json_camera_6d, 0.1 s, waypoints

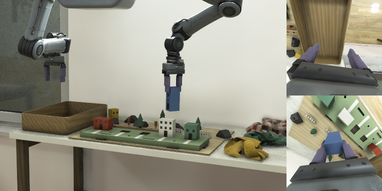R 138 -28 2148, -1 99 15, -88 6 -46, 50. L -464 -86 2439, -1 99 14, -87 -8 49, 94. Base. Camera 517, 1 -99 -15
{"right": {"position": [0.138, -0.028, 2.148], "rotation": [0.468, 0.137, -0.873, -0.884, 0.059, -0.464], "gripper": 0.050}, "left": {"position": [-0.464, -0.086, 2.439], "rotation": [-0.496, 0.116, -0.860, -0.868, -0.080, 0.490], "gripper": 0.094}, "base": [0.000, 0.000, 0.000]}

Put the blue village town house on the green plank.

{"right": {"position": [0.116, -0.027, 2.139], "rotation": [0.544, 0.131, -0.829, -0.839, 0.070, -0.539], "gripper": 0.041}, "left": {"position": [-0.464, -0.085, 2.440], "rotation": [-0.504, 0.123, -0.855, -0.864, -0.086, 0.497], "gripper": 0.094}, "base": [0.000, -0.001, 0.000]}
